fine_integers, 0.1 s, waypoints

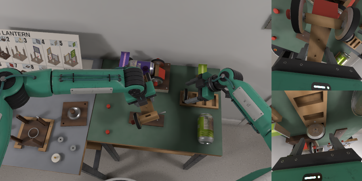R 559 -416 73, 13 63 -77, -98 21 0, 78. L 503 -214 154, 3 -18 -98, 16 -97 18, 51. Camera 142 -183 1046, 42 0 -91, -9 -100 -4
55875,-41565,7304,-15903,19801,5825,7846,50297,-21378,15450,29509,2463,166,5134

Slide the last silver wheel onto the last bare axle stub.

56096,-40719,4661,-15901,19807,5817,7846,50257,-21415,15437,29454,2473,230,4144
